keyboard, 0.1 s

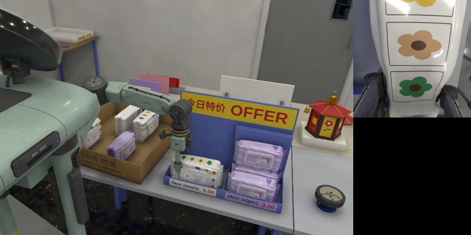R 34 731 934, 2 100 -4, -29 -4 -96, 42. Base. Camera 1570, 1 48 88, 100 -3 0

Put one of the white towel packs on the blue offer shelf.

> f1 z27
